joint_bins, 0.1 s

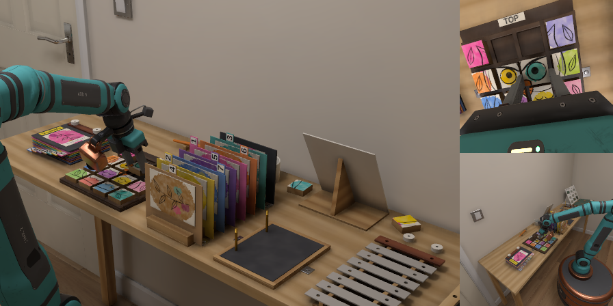R joints -12 -20 131 -10 51 -152, 498 61 51, 33 -7 -94, -19 -98 0, 49. Camera -798 -1003 817, 79 47 -40, 51 -86 0

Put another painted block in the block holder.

128 128 128 128 128 128 91
